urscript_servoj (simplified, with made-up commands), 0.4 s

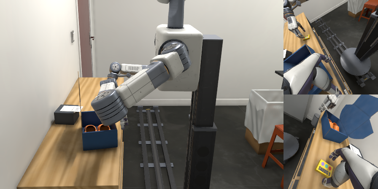R joints -11 45 6 107 79 -76 -65, 388 -328 58, 3 1 -100, 34 94 2, 68, tips 15 5 125, 24 88 125, 6 88 125, -10 40 66, -21 39 60. L joints 65 42 -95 127 75 -66 -3, 282 79 111, -21 30 -93, 4 95 30, 96, tips 15 12 123, 24 -105 125, 6 -106 125, -10 -40 66, -21 -39 60. Torso joints 795. Base. Camera 218 1297 730, -2 -94 -35, -100 1 1
right: servoj([-0.1941, 0.7821, 0.0975, 1.8740, 1.3760, -1.3330, -1.1300])
right: rq_move(74)
right: set_thumb([0.015, 0.005, 0.125])
right: set_index([0.024, 0.088, 0.125])
right: set_middle([0.006, 0.088, 0.125])
right: set_ring([-0.010, 0.040, 0.066])
right: set_little([-0.021, 0.039, 0.060])
left: servoj([1.1263, 0.7285, -1.6500, 2.2173, 1.3112, -1.1515, -0.0465])
left: rq_move(0)
left: set_thumb([0.015, 0.012, 0.123])
left: set_index([0.024, -0.105, 0.125])
left: set_middle([0.006, -0.106, 0.125])
left: set_ring([-0.010, -0.040, 0.066])
left: set_little([-0.021, -0.039, 0.060])
set_torso([0.795])
set_base([0.000, 0.000, 0.0000])

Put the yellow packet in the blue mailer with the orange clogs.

right: servoj([-0.1496, 0.7505, 0.0118, 1.7740, 1.3360, -1.3114, -1.1885])
right: rq_move(73)
right: set_ring([-0.010, 0.040, 0.067])
left: set_index([0.023, -0.106, 0.124])
left: set_ring([-0.010, -0.040, 0.065])
left: set_little([-0.021, -0.039, 0.059])
set_base([0.000, 0.000, -0.0001])
